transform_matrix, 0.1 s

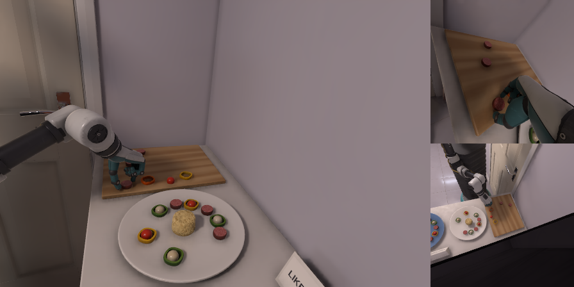R 490 -228 33, 0 0 -100, 99 13 0, 22, tips 15 21 124, 15 73 125, 6 44 74, -10 40 66, -22 39 59. Base. Camera 157 -765 432, 75 53 -39, 61 -79 11
matrix: -0.125 0.992 -0.003 0.490 0.992 0.125 0.001 -0.228 0.001 -0.003 -1.000 0.033; gripper: 0.022; thumb: 0.015 0.021 0.124; index: 0.015 0.073 0.125; middle: 0.006 0.044 0.074; ring: -0.010 0.040 0.066; little: -0.022 0.039 0.059
base: 0.000 0.000 0.000

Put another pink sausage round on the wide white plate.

matrix: -0.125 0.992 -0.002 0.490 0.992 0.125 0.000 -0.228 0.001 -0.002 -1.000 0.030; gripper: 0.017; thumb: 0.015 0.023 0.124; index: 0.015 0.068 0.125; middle: 0.005 0.044 0.074; ring: -0.011 0.040 0.066; little: -0.021 0.039 0.059
